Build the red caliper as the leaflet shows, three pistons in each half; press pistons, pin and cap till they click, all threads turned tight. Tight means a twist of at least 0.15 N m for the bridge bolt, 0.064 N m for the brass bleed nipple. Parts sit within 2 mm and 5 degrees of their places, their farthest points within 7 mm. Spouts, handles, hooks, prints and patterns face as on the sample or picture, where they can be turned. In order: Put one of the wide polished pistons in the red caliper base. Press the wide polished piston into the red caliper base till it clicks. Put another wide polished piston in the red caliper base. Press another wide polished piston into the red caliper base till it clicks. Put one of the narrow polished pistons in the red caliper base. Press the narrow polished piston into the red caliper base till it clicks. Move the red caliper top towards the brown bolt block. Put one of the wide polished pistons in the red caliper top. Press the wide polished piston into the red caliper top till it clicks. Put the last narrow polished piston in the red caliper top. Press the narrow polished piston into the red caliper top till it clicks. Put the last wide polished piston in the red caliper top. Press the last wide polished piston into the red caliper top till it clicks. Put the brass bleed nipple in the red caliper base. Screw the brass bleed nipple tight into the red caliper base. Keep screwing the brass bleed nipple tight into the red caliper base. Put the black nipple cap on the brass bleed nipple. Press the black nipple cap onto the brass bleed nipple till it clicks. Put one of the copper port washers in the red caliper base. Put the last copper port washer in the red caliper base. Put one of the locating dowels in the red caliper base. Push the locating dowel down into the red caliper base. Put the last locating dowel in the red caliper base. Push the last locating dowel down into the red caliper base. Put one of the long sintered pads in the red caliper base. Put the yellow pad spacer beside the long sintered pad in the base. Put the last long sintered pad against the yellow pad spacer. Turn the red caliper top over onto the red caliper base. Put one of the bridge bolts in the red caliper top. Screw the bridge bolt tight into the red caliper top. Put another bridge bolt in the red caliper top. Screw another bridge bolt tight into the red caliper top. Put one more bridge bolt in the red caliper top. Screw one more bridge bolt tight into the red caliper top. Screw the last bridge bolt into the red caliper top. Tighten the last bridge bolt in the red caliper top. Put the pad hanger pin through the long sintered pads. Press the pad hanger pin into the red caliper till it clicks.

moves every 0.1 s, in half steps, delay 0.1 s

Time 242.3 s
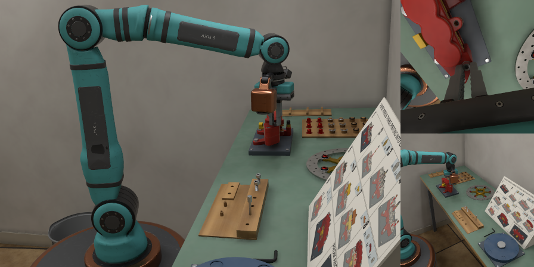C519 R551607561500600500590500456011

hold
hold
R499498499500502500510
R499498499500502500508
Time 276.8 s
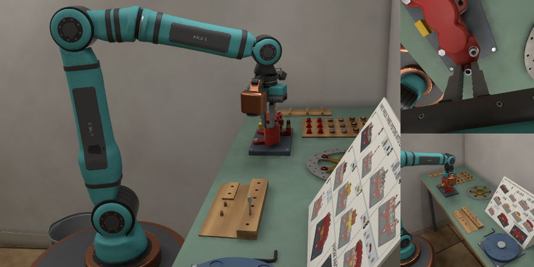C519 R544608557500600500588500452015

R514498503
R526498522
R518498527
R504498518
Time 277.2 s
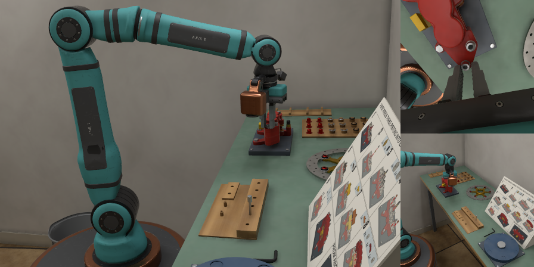C519 R545608558499600500588501452016

R485498495
R474498478
R482496473
R498496480
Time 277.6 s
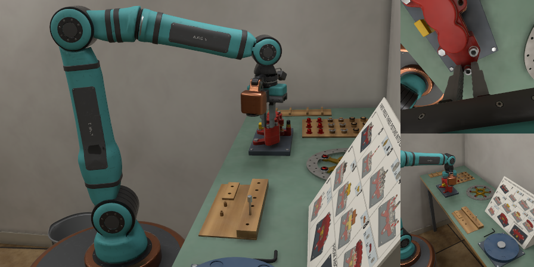C519 R544608557500600500588500452015

R515496505
R525498523
R518498527
R504498518
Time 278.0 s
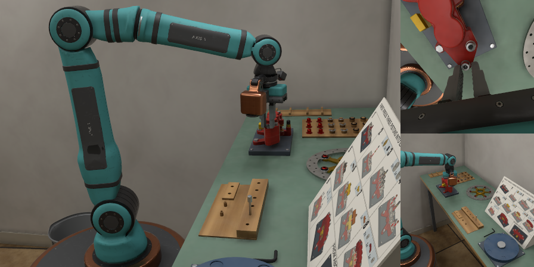C519 R545607558499600500588501452016

R485498495
R474498478
R482498473
R498498480
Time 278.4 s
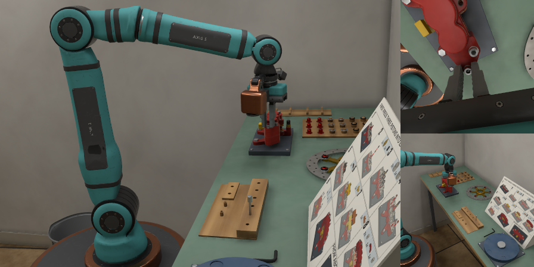C519 R544608557500600500588500452015

R515498505
R526498522
R519498526
R508498517
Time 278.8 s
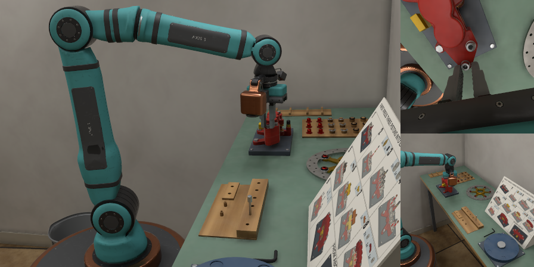C519 R545607558499600500588501452016

R497498500
R492498488
R490498487
hold
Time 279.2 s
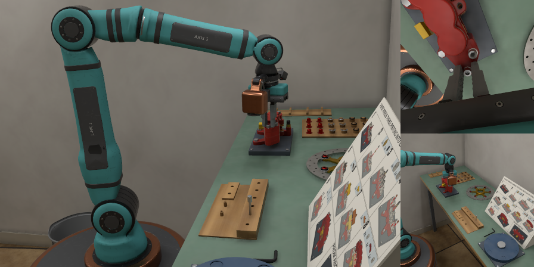C519 R545608558499600500588501452015

hold
hold
hold
R499498499500462500500
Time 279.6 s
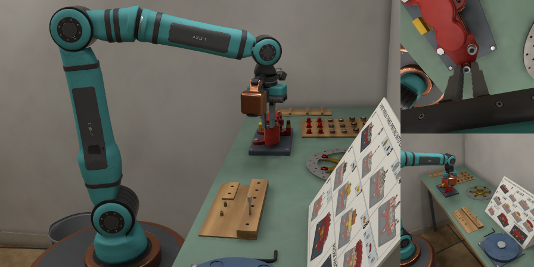C519 R545608557500600500588500452014

R499498499500424500500
R499498499500394500500
R499496499500392500500
R499496501500422500500
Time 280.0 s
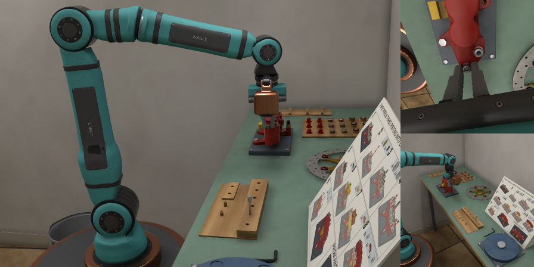C519 R545608557499600500600501500014

hold
R499498501
hold
hold
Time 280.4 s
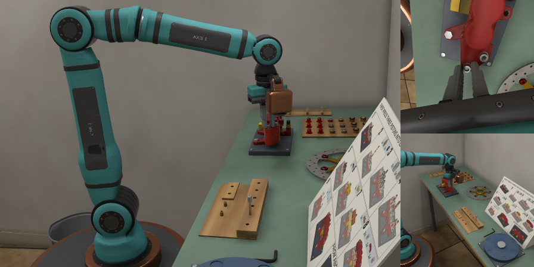C519 R545607557499600500598501518014

R499498499499500499486
hold
hold
hold
R499498499501520499500
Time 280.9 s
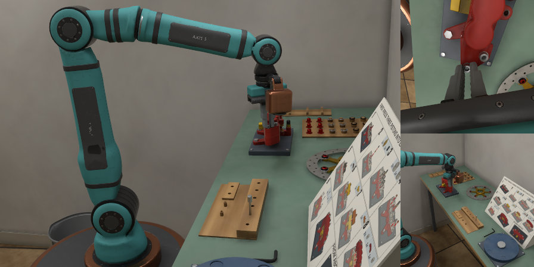C519 R545607557500600499598500518010

R499498499501554499500
R499498499500586500500
R499498499500604500500
R500498500500610500500
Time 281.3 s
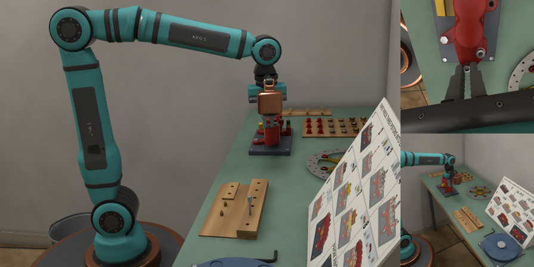C519 R545607557500600500598500479010

R500498500500610500500
R500498500500590500500
R500498500500556500500
hold
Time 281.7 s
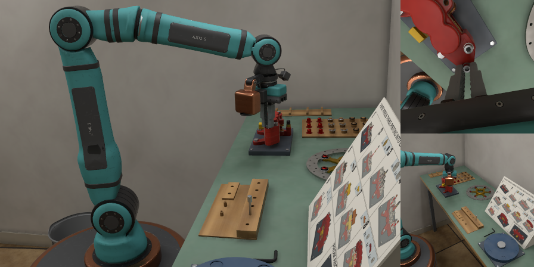C519 R545607558500600500573500432010

hold
hold
hold
R501498499499502499510
R501498499499502499504
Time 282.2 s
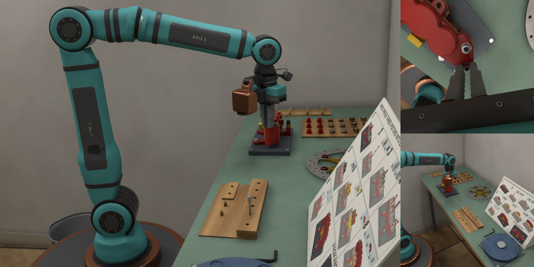C519 R545607558499600500571500429010

hold
hold
R499498499501478499500
R499498499500440500500
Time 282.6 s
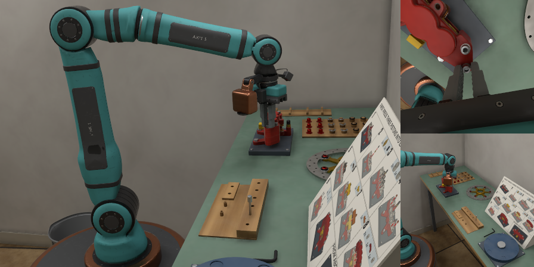C519 R545607558500600500571500429014

R499498499500406500500
R499498499500386500500
R499498499500380500500
R499498499500378500500
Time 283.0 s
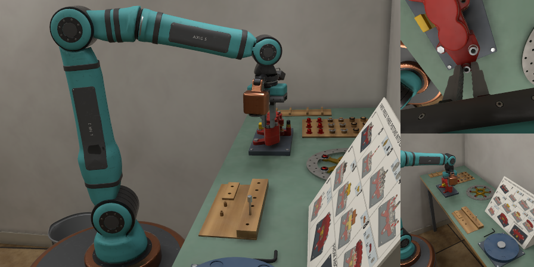C519 R545608558499600500597501474014

R499498499499400499500
R497498500500438497500
hold
hold
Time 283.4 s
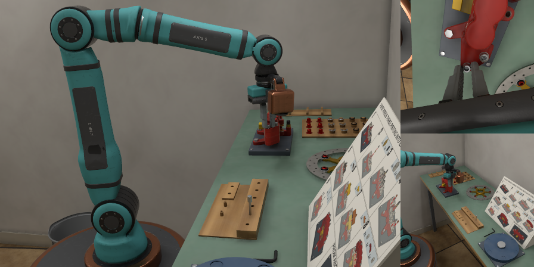C519 R545608557500600500596500527014

R499498501500500500500
hold
R500498500500500500486
R499498499
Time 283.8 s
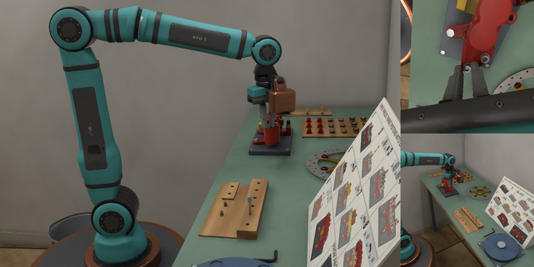C519 R545608558500600500596500528014

hold
hold
R499498499500522500500
R499498499500560500500
R499498499500594500500
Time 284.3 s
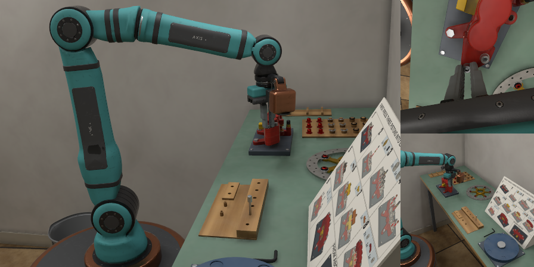C519 R545608558500600500597500522011

R499498499500614500500
R499498499500620500500
R499496499500622500500
R500496500500602500500
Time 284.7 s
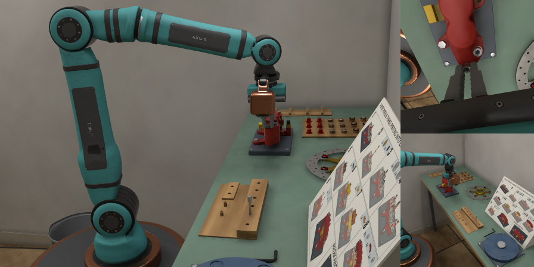C519 R545608558500600500591500459011

R500496500500564500500
hold
hold
hold
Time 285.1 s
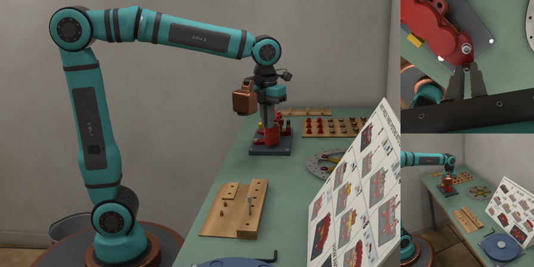C519 R545608558500600500571500429011

hold
R501496499500500500510
R501496499500500500503
R500498497500478500500
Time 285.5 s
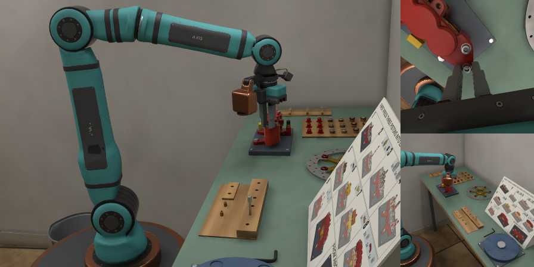C519 R545607557499600500570500429017

R497498500501436499500
R499498499500398497500
R499498499499378499500
R499498499499372499500
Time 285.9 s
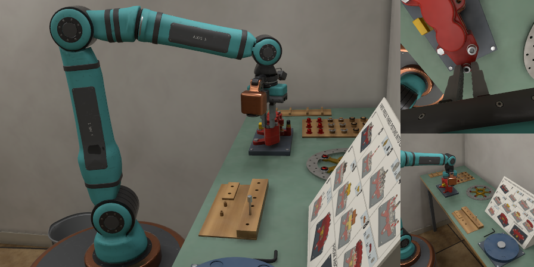C519 R545608557500600500595500469014

R499498499500372500500
R499498499500394500500
R497498500500434500500
hold
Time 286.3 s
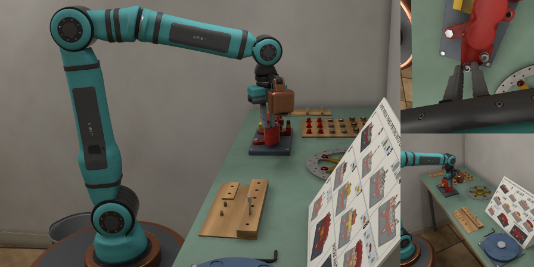C519 R545608557499600500595501532014

hold
hold
hold
R500498500500500500486
hold
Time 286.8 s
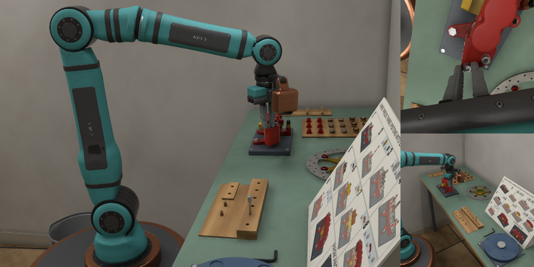C519 R545608557500600500594500535012

R497498500
hold
R497498500500518500500
R497498500500548500500
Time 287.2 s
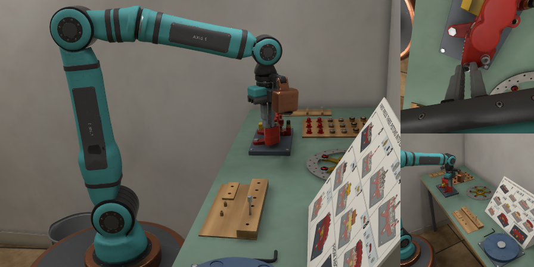C519 R545607557500600500594500533010

R497498500500576500500
R497498500500590500500
R499498499500596500500
R500498500500596500500
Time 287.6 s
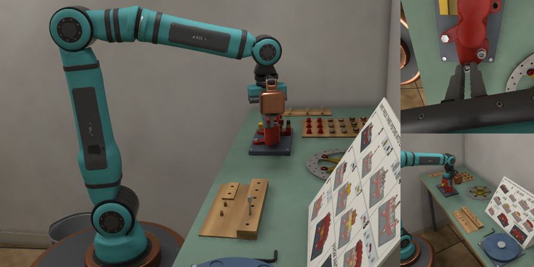C519 R545607557500600500599500486010

R500498500500596500500
R500498500500596500500
R500498500500580500500
R500498500500550500500
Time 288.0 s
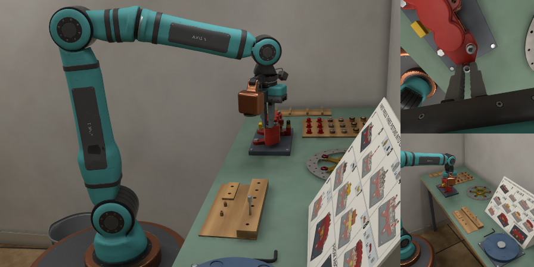C519 R545608558500600500577500436010

hold
R501498499
hold
hold
R501498499499498499510
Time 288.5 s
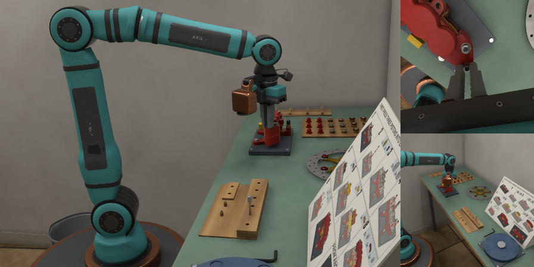C519 R545608558499600500570501429010

R501498499499498499504
hold
hold
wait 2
R497498500501478499500
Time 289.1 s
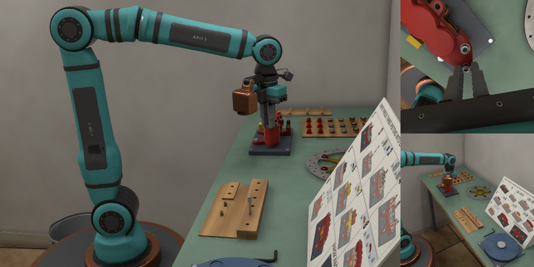C519 R545607557499600500570500429014

R497498500501440499500
R499498499500404500500
R499498499499386499500
R499498499499380499500
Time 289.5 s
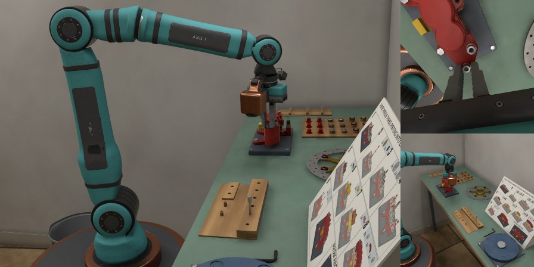C519 R545607557500600500594501467015

R499498499499380499500
R497498500500400500500
R499498501500438500500
hold
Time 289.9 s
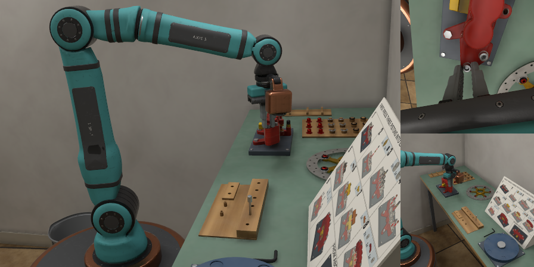C519 R545608557500600500597500526014

hold
hold
hold
R497498500500500500486
hold
